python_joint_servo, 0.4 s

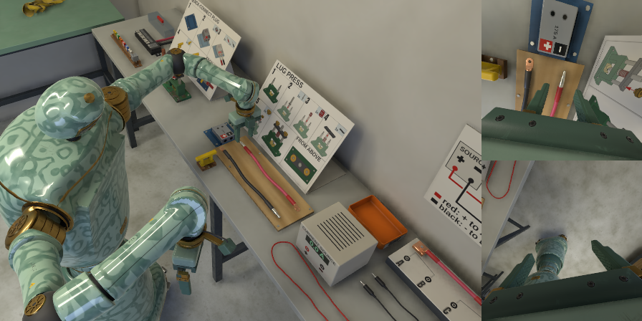R joints 137 49 -100 101 -109 128 -172, 457 -247 278, 0 0 -100, 0 -100 0, 110. L joints 98 71 -90 99 123 -107 13, 483 418 58, 0 0 -100, 75 66 1, 48. Torso joints 272. Base. Camera 606 -683 1112, -8 68 -73, 99 15 3
right.servo_j([2.384, 0.847, -1.747, 1.770, -1.899, 2.237, -3.005])
right.gripper.move(0.110)
left.servo_j([1.714, 1.236, -1.569, 1.724, 2.142, -1.867, 0.233])
left.gripper.move(0.048)
torso.move(0.272)
base.move(0.000, 0.000, 0.000)

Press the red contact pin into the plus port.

left.servo_j([1.705, 1.227, -1.569, 1.721, 2.131, -1.853, 0.233])
left.gripper.move(0.025)
